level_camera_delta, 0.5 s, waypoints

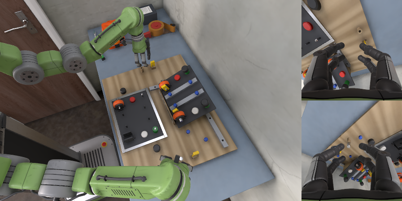R 36 691 103, 11 95 29, -94 0 35, 35, tips 18 -25 146, 18 26 146, -18 25 147, -18 -25 146. L -91 711 644, 9 99 -6, 20 4 98, 36, tips 18 26 147, 18 -26 147, -18 -26 147, -18 25 147. Base. Camera 856, -7 87 49, 100 8 0

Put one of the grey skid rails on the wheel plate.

R500500500500500500499t500499500i500500500m500499500r500501500 L513567402504452532501t500500500i500500500m500500500r500500500 B500500500
